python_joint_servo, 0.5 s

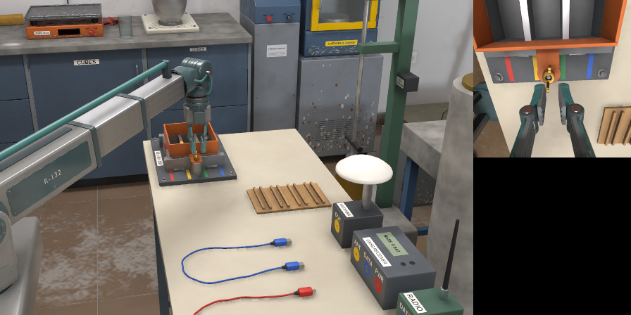R joints -48 95 156 154 0 -95 -42, 560 574 104, 0 1 -100, 100 0 0, 16. Torso joints 624. Base. Camera 341 -971 804, 19 88 -43, 98 -21 0
arm.servo_j([-0.843, 1.659, 0.156, 0.154, 0.003, -1.654, -0.726])
arm.gripper.move(0.016)
torso.move(0.624)
base.move(0.000, 0.000, 0.000)

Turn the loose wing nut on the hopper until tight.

arm.servo_j([-0.856, 1.658, 0.159, 0.157, 0.005, -1.656, -0.690])
arm.gripper.move(0.020)
